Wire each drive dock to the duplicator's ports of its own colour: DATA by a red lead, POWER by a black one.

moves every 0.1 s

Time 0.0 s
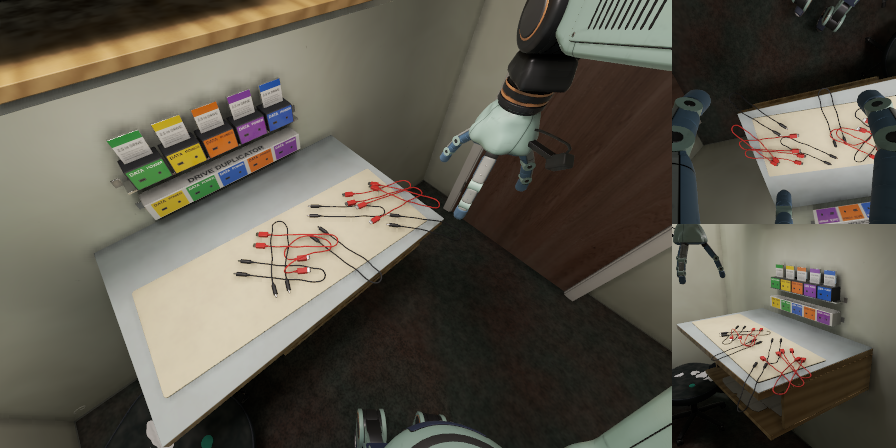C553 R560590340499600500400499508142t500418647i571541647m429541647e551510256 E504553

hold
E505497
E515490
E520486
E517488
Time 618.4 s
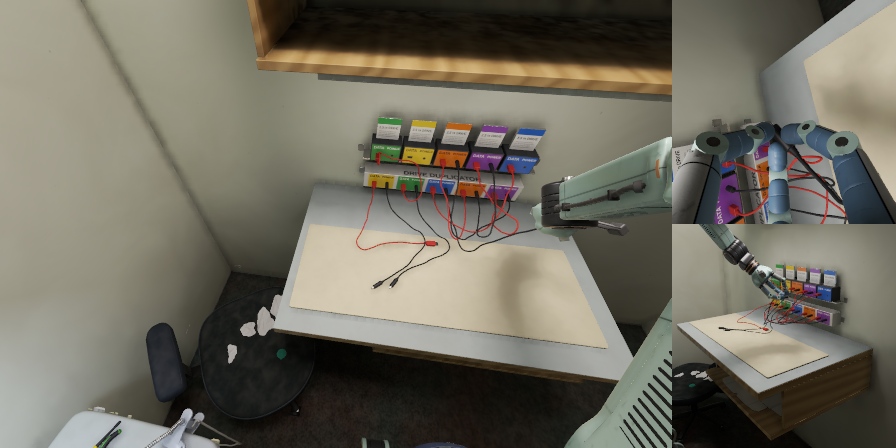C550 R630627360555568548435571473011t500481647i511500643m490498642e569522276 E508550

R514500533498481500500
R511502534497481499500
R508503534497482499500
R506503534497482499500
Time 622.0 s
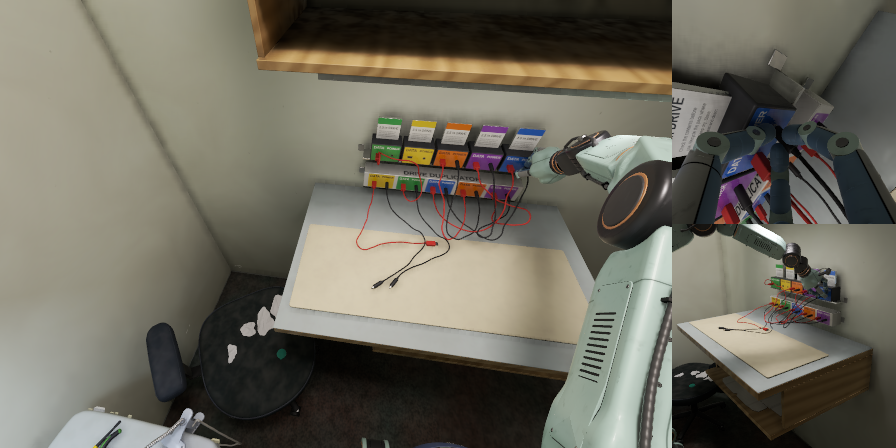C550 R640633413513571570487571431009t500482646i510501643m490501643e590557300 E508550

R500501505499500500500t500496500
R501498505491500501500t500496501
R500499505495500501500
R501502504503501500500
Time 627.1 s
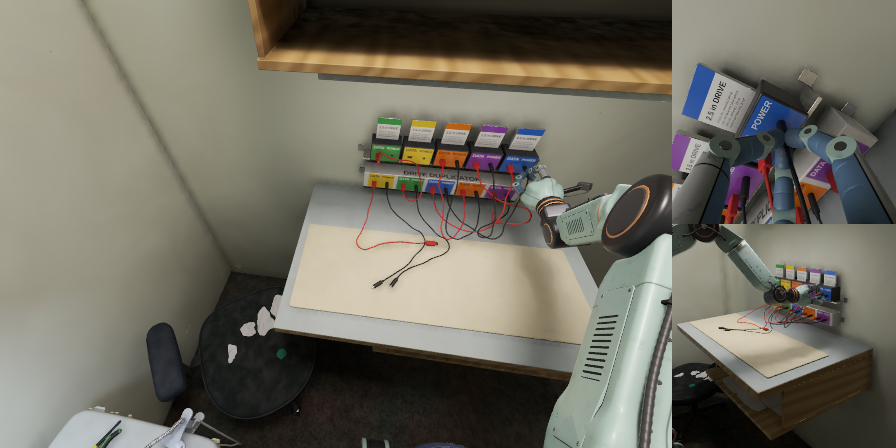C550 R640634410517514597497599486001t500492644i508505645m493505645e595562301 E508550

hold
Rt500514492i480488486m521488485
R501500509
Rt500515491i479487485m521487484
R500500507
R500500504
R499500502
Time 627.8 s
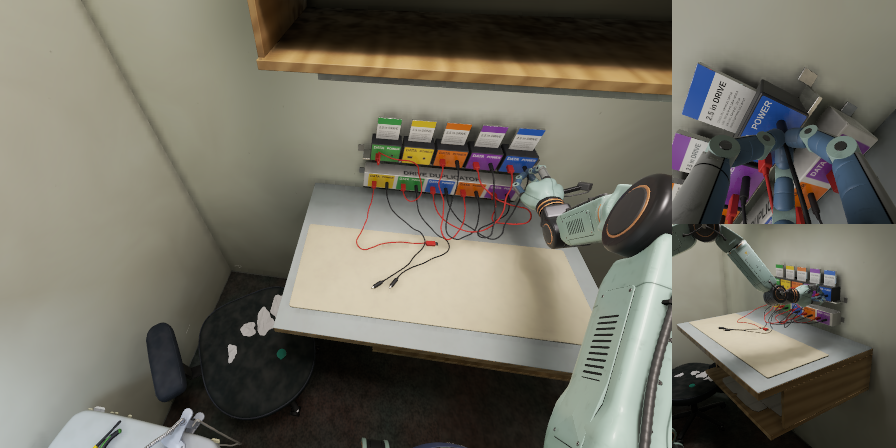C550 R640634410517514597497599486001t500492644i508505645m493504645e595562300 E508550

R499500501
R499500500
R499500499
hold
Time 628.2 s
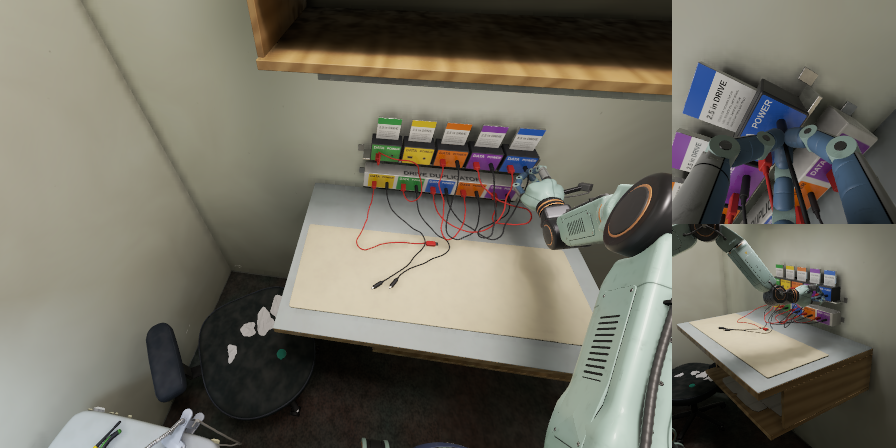C550 R639634409517514597497599486001t500492645i508505645m493504645e595561300 E508550

hold
R500500500t500515492i479488486m521488485
Rt500508495i486492491m514492490
Rt500496500i500500498m500500498
R500500499t500488501i509506501m490506501
Rt500487502i511507502m488507502
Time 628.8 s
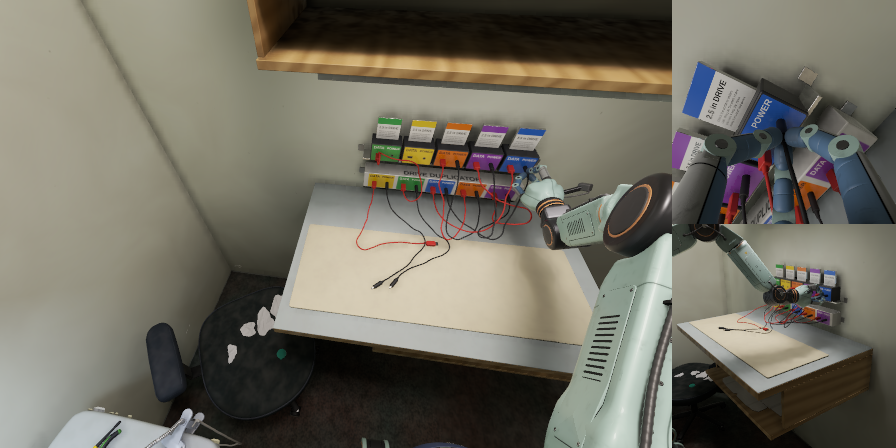C550 R639634409517514598497599486007t500487645i510506645m490505645e595561299 E508550

R500499497i510506502
R499499493t500497501i505502501m495503501
R498500488i501500500m499501500
R496500481
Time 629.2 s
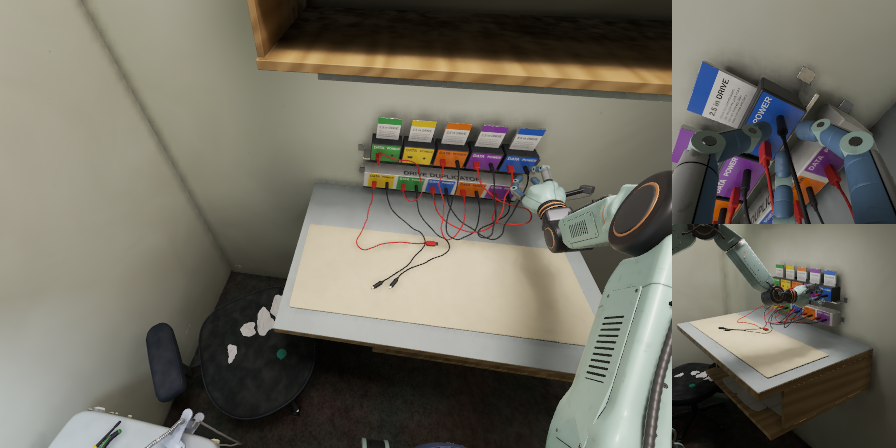C550 R639634406517514597497599486027t500478647i519511647m481511647e595559298 E508550

R495500473499500500500
R494499464493500501500
R494499459485500502500
R494498458482500503500
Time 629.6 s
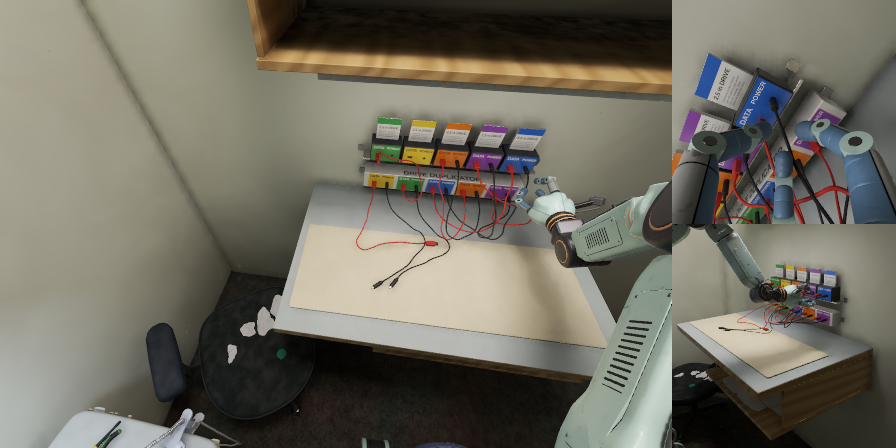C550 R636634391517524595496597476027t500479647i519511647m481511647e593548292 E508550

R494498462482500503500
R497499477489500502500
R499500492495499501500
hold
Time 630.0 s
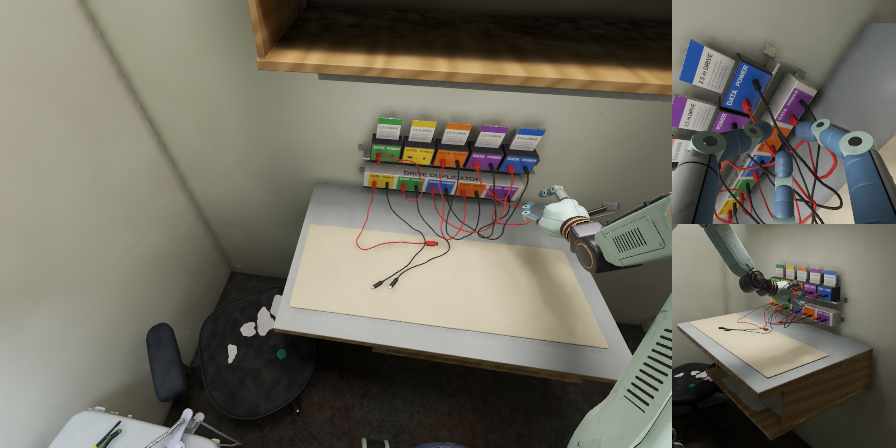C550 R635634380516540590493592460027t500479647i519511647m481511647e591539285 E508550

hold
R499499495
R498499491
R499500493
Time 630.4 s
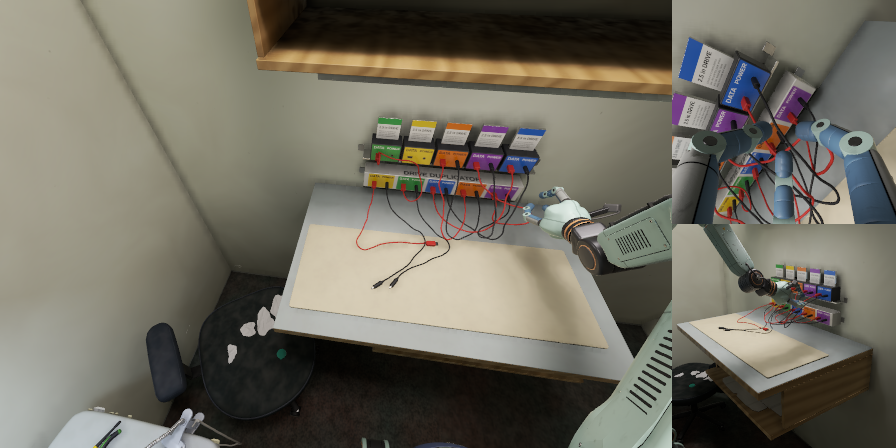C550 R634634378516541590493591460027t500479647i519511647m481511647e590538284 E508550

hold
hold
hold
hold
B500497500
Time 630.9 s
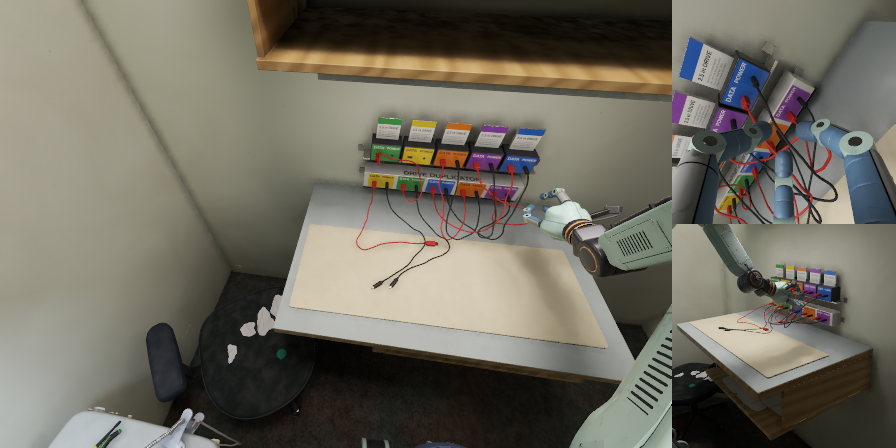C550 R634634378516541590493591460027t500479647i519511647m481511647e590538284 E508550

B500493500
R501500500 B501488500
B501483500
B501478500
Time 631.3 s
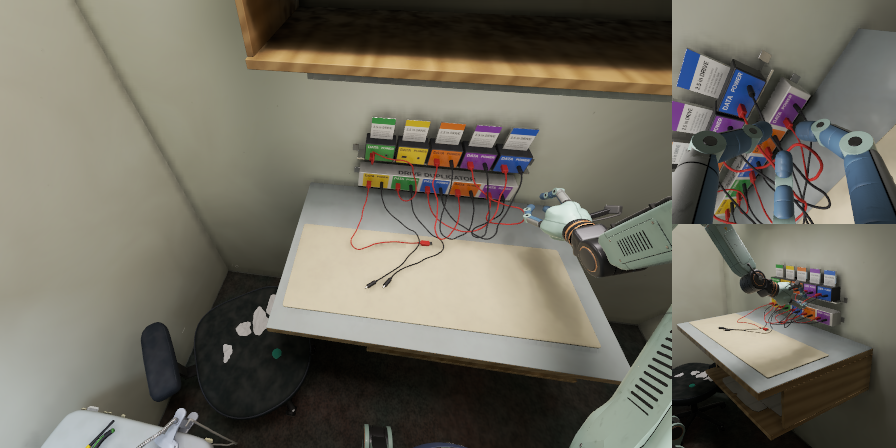C550 R634634378516541590493591460027t500479647i519511647m481511647e589538284 E508550

B501474500
B501471500
B502467500
B502465499
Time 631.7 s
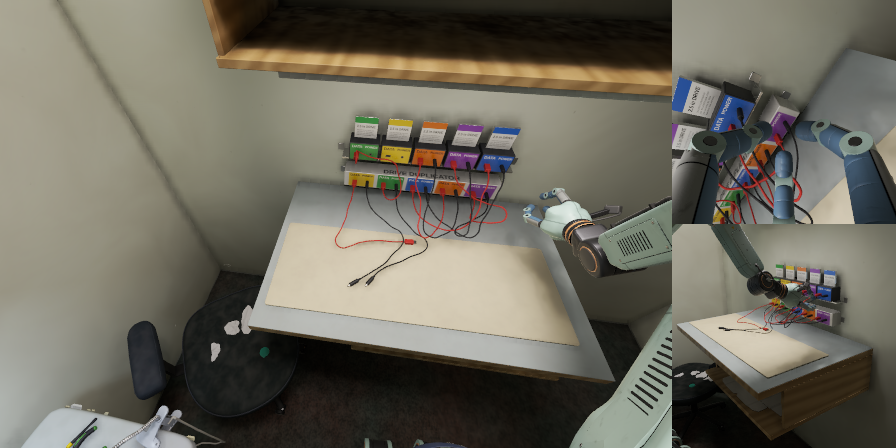C550 R634634378516541590493591460027t500479647i519511647m481511647e589538284 E508550

B502465499
B502463500
B502463500
B501464500
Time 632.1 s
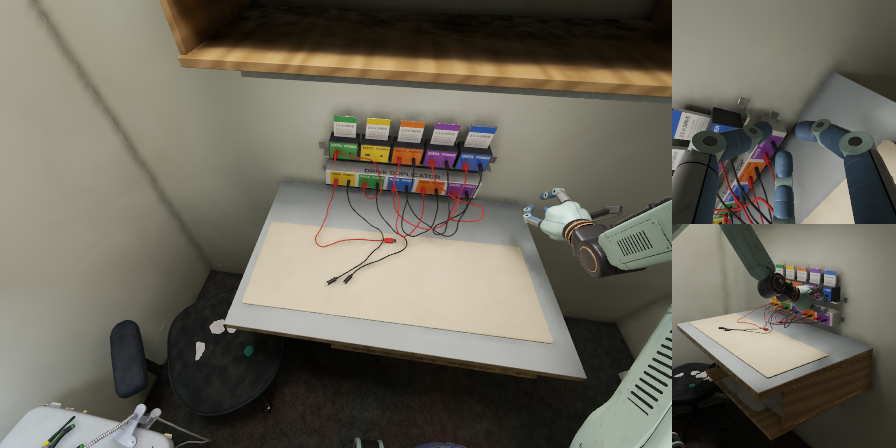C550 R634634378516541590493591460027t500479647i519511647m481511647e588538284 E508550

B501465500
B501467500
B502469499
B502473499
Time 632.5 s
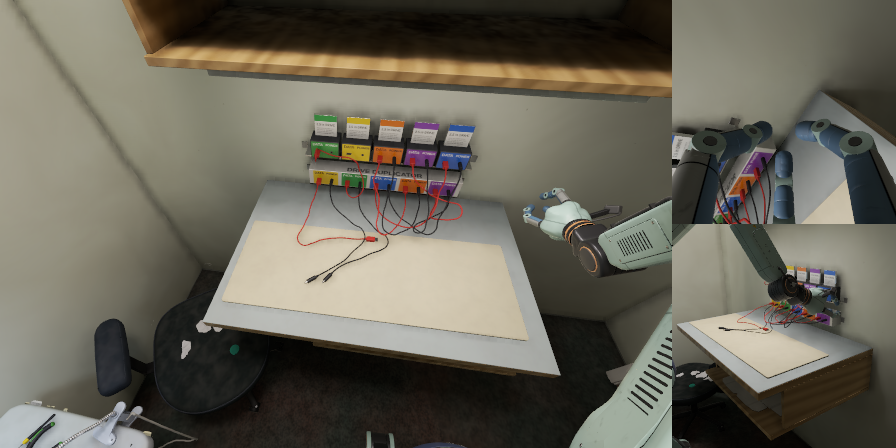C550 R634634378516541590493591460027t500479647i519511647m481511647e589538284 E508550

B501477500
B501482500
B501486500
B500491500
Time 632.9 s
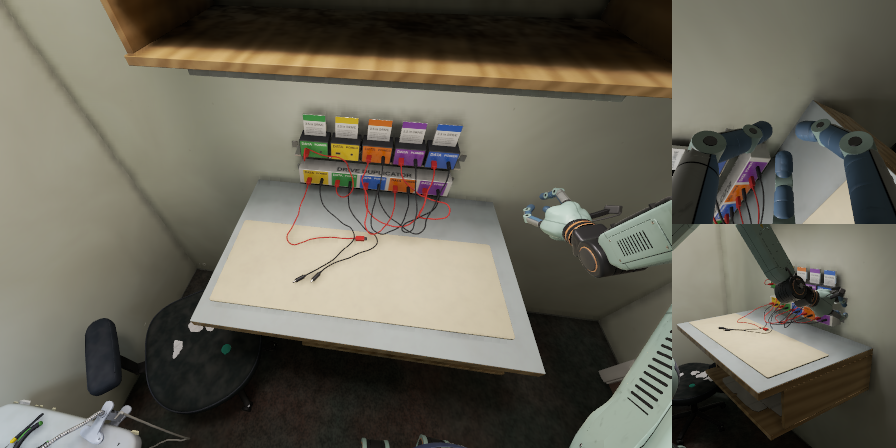C550 R634634378515541590493591460027t500479647i519511647m481511647e590538284 E508550

B500496500
hold
hold
hold
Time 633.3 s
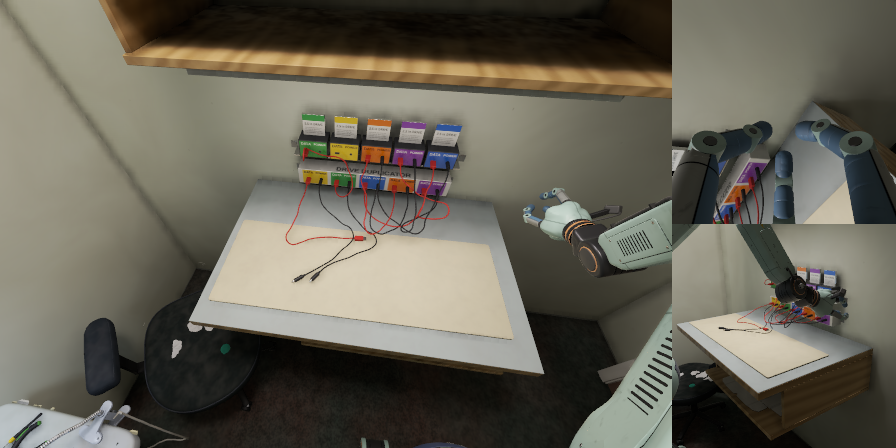C550 R634634378516541590493591460027t500479647i519511647m481511647e591538284 E508550

hold
R488499490500497499500t500502500i498499500m502499500
R474499480499494499500t500505498i495497498m505497498
R467498475498489498500t500501500i499500500m501499500
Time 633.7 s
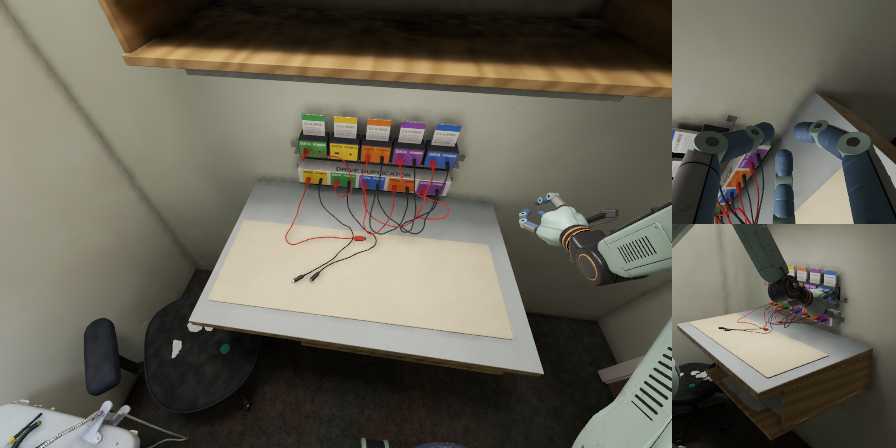C550 R629634374512541590496591459023t500481646i517509646m483510646e589535282 E508550

R466498474498484497500t500501500i500500501
R466498473498482496500t500499501i501501501m499501501
R466498474497481496500
R464498475497481496500
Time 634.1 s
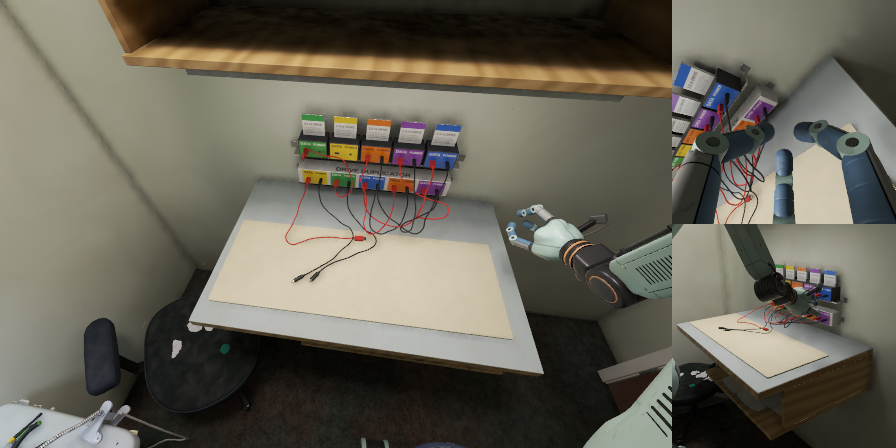C550 R613633363493544589511589457023t500481647i517510647m483510647e587530276 E508550

R462500476497481497500
R462502480497481497500
R460502484497480496500
R458504490497481496500
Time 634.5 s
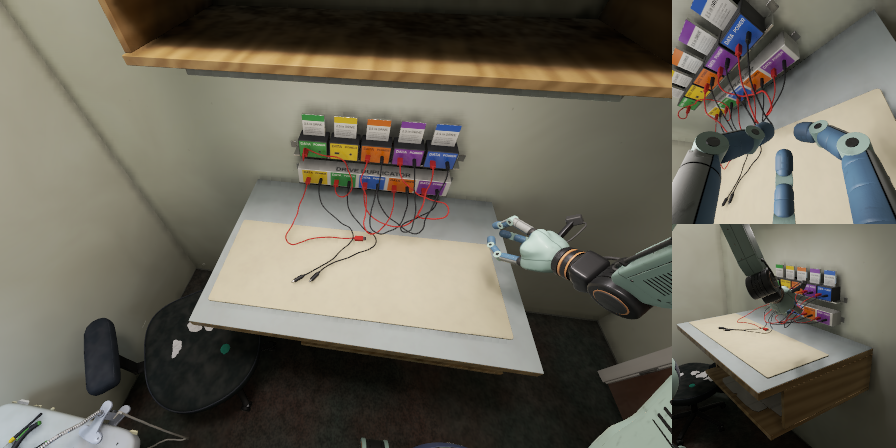C550 R594633353469549581530586459023t500481647i517510647m483510647e584526273 E508550

R456505494497481496500
R457506497497481497500
R457507498497481497500
R457507498497481496500
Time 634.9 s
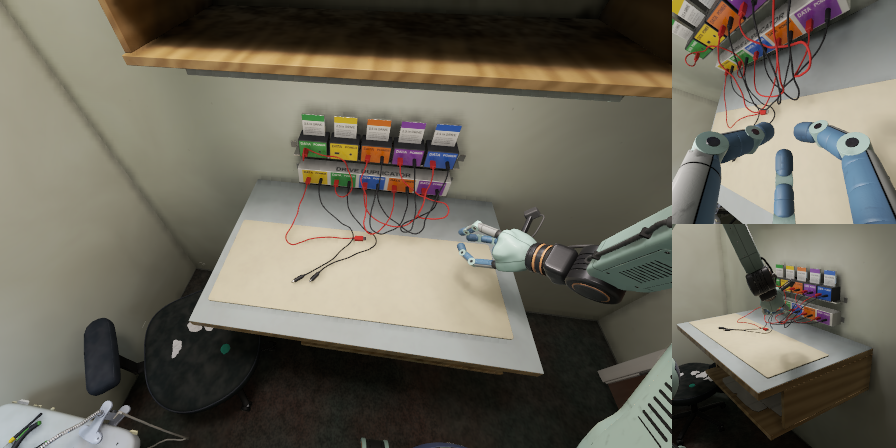C550 R574636352452555568545582466023t500481647i517510647m483510647e579526276 E508550

R457507498497481496500
R456507498497482496500
R457507498498482497500
R456506498498481497500
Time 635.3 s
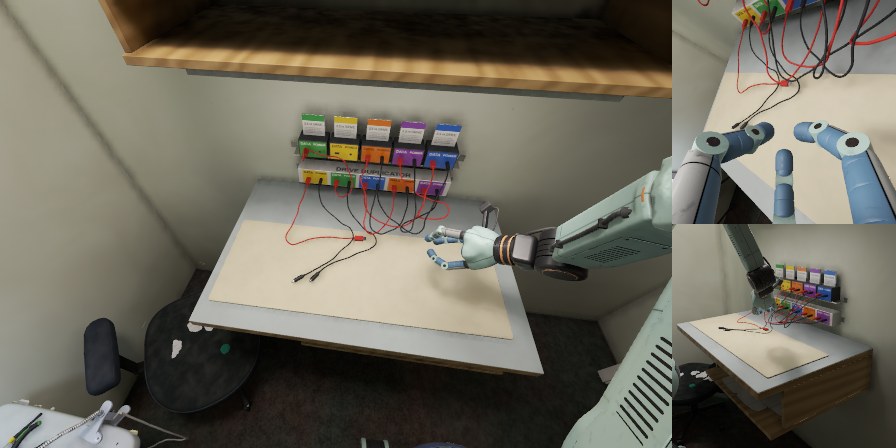C550 R555639350439560551558578477023t500481647i517510647m483510647e573526280 E508550

R457506498497482496500
R457507499497482496500
R457508499497482496500
R456509501497481496500
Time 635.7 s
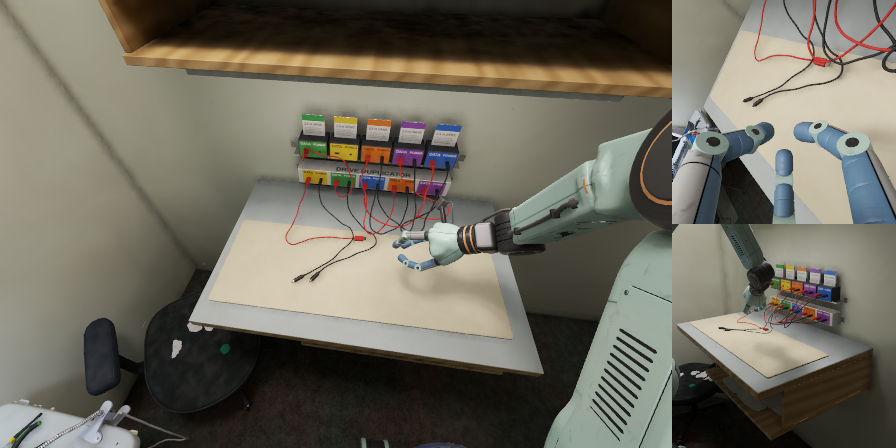C550 R536643349432566530567573491023t500481647i517510647m483510647e566528285 E508550

R457511502497482496500
R458515504498482497500
R459517505498482497500
R460519506497482496500
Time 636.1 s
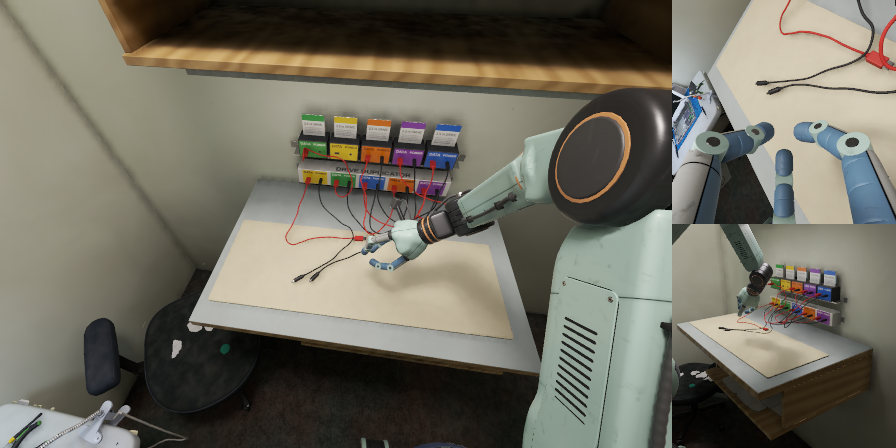C550 R518649351430571508571570507023t500481647i517510647m483510647e558534293 E508550

R461520507497482496500
R460521508498482496500
R461520508498483496500
R461520507498483497500
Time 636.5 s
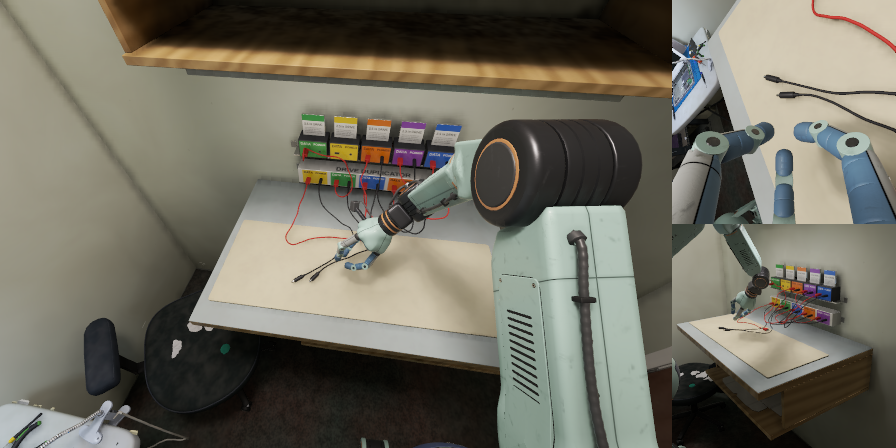C550 R501658353435575487571566524023t500481647i517510647m483510647e547545303 E508550

R461521507498482497500
R461521507498482496500
R462519507498484496500
R466517506498489497500
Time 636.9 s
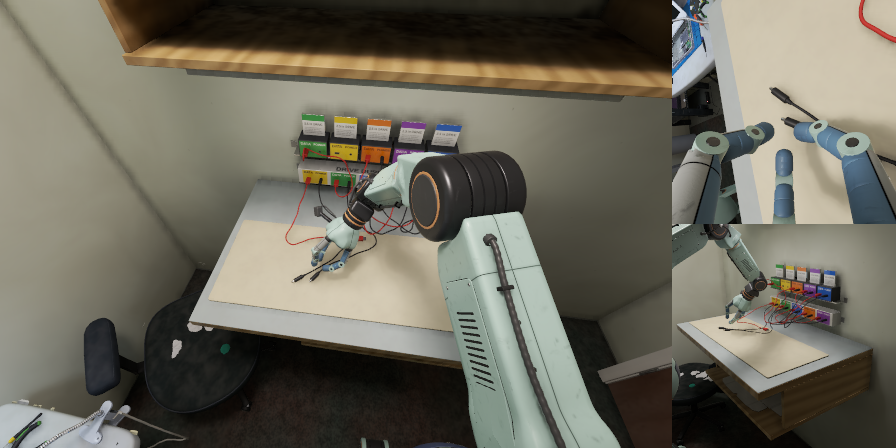C550 R484667356445578469567563539023t500481647i517510647m483510647e535560311 E508550

R473514505499493499500
R484509503500497500500
hold
hold
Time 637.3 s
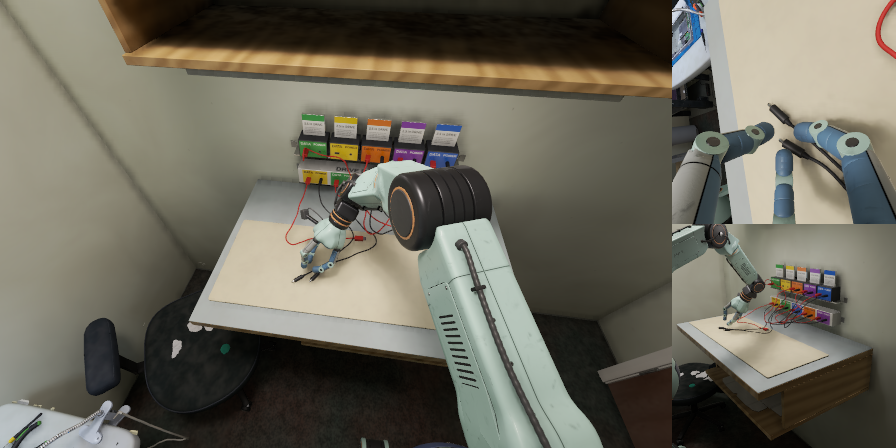C550 R479670357447578466565563542023t500481647i517510647m483510647e530567313 E508550

hold
R491504493497501505500
R482508487493502511500
R479510485493502512500
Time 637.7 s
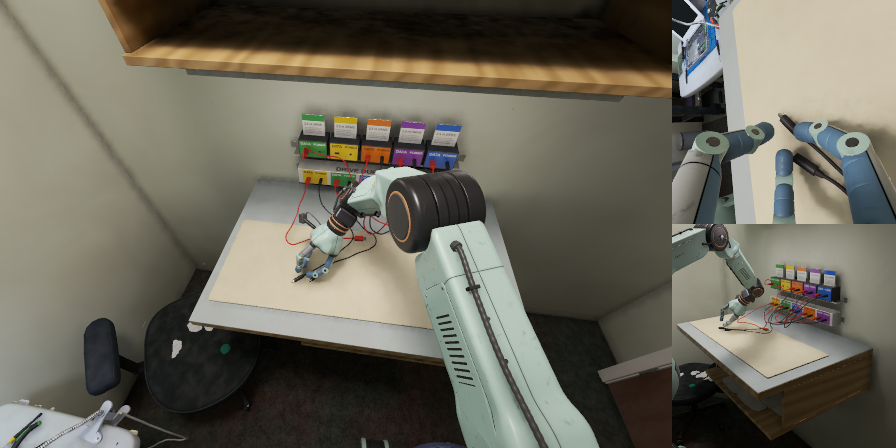C550 R473672353439570462559572537023t500481647i517510647m483510647e530570314 E508550

R482509487494501509500
R486509489497501505500
R490510493499500502500
R495509496
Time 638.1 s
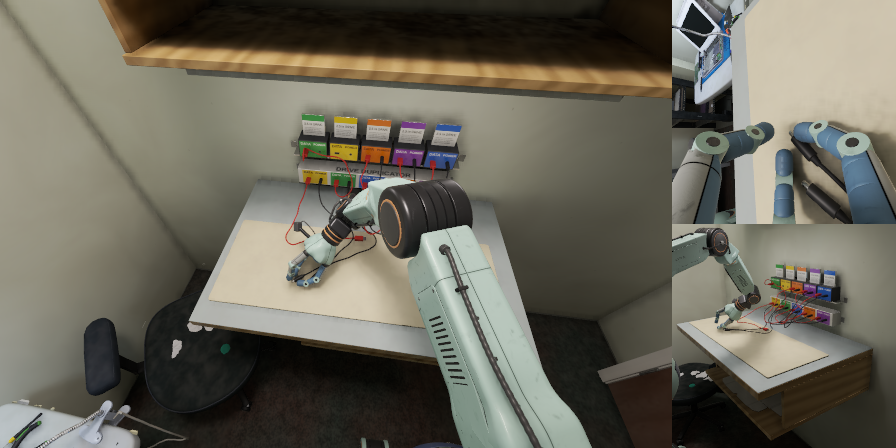C550 R468676349435564460555576533023t500481647i517510647m483510647e527574315 E508550

R499508499
R500507500
R500506500
R500505500
